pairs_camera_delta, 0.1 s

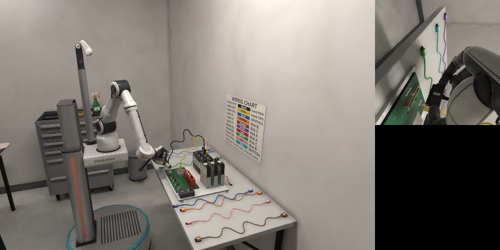R -127 277 1630, 74 52 43, -34 -27 90, 28, tips 22 33 155, 23 100 156, 9 64 89, -14 61 79, -31 60 72. Base. Camera 814, -1 -96 -29

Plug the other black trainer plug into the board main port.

position x=+4 y=+16 z=-6 rotation rx=+1.1 ry=+2.1 rz=-3.7 grip=-15 thumb thumb_x=+2 thumb_y=+22 thumb_z=-7 index index_x=+3 index_y=-21 index_z=-8 middle middle_x=+0 middle_y=+0 middle_z=+0 ring ring_x=+0 ring_y=+0 ring_z=+0 little little_x=+1 little_y=+0 little_z=+1 | base forward=+0 left=+0 turn_left=+0.0
